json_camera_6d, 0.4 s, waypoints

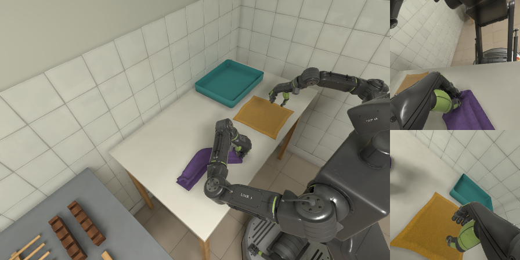R 443 -147 1124, 6 67 74, -76 -45 46, 38, tips 15 20 125, 21 73 125, 4 73 125, -12 74 122, -28 76 109. L 238 128 1079, 1 66 75, -100 -3 3, 0, tips 15 -37 125, 22 -53 126, 4 -50 126, -12 -47 122, -27 -49 109. Base. Camera 1722, -6 -66 -75
{"right": {"position": [0.443, -0.147, 1.124], "rotation": [-0.642, 0.596, -0.482, -0.764, -0.448, 0.464], "gripper": 0.038, "thumb": [0.015, 0.020, 0.125], "index": [0.021, 0.073, 0.125], "middle": [0.004, 0.073, 0.125], "ring": [-0.012, 0.074, 0.122], "little": [-0.028, 0.076, 0.109]}, "left": {"position": [0.238, 0.128, 1.079], "rotation": [-0.038, 0.747, -0.664, -0.999, -0.025, 0.029], "gripper": 0.000, "thumb": [0.015, -0.037, 0.125], "index": [0.022, -0.053, 0.126], "middle": [0.004, -0.050, 0.126], "ring": [-0.012, -0.047, 0.122], "little": [-0.027, -0.049, 0.109]}, "base": [0.000, 0.000, 0.000]}

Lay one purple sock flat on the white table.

{"right": {"position": [0.442, -0.147, 1.124], "rotation": [-0.642, 0.596, -0.482, -0.764, -0.448, 0.464], "gripper": 0.038, "thumb": [0.015, 0.020, 0.125], "index": [0.021, 0.074, 0.126], "middle": [0.004, 0.074, 0.125], "ring": [-0.013, 0.074, 0.122], "little": [-0.028, 0.075, 0.109]}, "left": {"position": [0.226, 0.115, 1.060], "rotation": [0.016, 0.747, -0.665, -0.999, 0.036, 0.016], "gripper": 0.000, "thumb": [0.017, -0.064, 0.115], "index": [0.020, -0.038, 0.120], "middle": [0.005, -0.043, 0.122], "ring": [-0.012, -0.048, 0.122], "little": [-0.027, -0.049, 0.109]}, "base": [0.000, 0.000, 0.000]}
